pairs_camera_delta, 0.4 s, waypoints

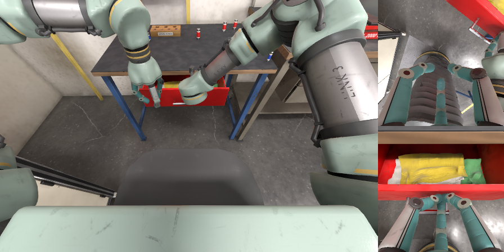R 13 -154 640, 0 -18 98, 87 48 9, 0, tips 0 -5 145, 5 4 147, -6 4 147. L -126 -93 464, 1 57 82, 50 -72 49, 32, tips 0 24 146, 21 -12 147, -21 -12 147. Base. Head 0 55. Camera 1187, -1 -57 -82

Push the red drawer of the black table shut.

R: position x=+1 y=-47 z=+31 rotation rx=+3.3 ry=-0.1 rz=-0.1 grip=+26 thumb thumb_x=+0 thumb_y=+19 thumb_z=-12 index index_x=-27 index_y=-17 index_z=-23 middle middle_x=+27 middle_y=-16 middle_z=-23 | L: position x=+0 y=+0 z=+0 rotation rx=-0.1 ry=+0.0 rz=+0.0 grip=-1 thumb thumb_x=+0 thumb_y=+0 thumb_z=+0 index index_x=+0 index_y=+0 index_z=+0 middle middle_x=+0 middle_y=+0 middle_z=+0
